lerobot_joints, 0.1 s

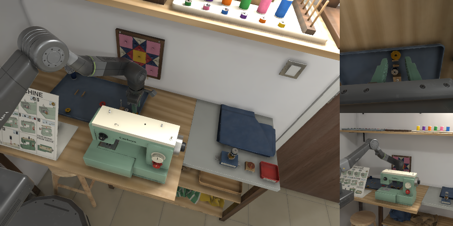R joints 27 69 49 0 62 -116, 637 -366 69, 0 0 -100, -100 2 0, 36. Torso joints 525. Base. Camera -25 -602 892, 64 6 -77, 23 -96 12
{"j1.pos": 26.9, "j2.pos": 68.8, "j3.pos": 49.1, "j4.pos": 0.0, "j5.pos": 62.0, "j6.pos": -115.8, "grip.pos": 33, "t1.pos": 525.2, "forward.pos": 0.0, "left.pos": 0.0, "turn_left.pos": 0.0}

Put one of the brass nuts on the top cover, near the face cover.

{"j1.pos": 26.8, "j2.pos": 69.1, "j3.pos": 49.5, "j4.pos": 0.0, "j5.pos": 61.3, "j6.pos": -115.7, "grip.pos": 33, "t1.pos": 525.3, "forward.pos": 0.0, "left.pos": 0.0, "turn_left.pos": 0.0}
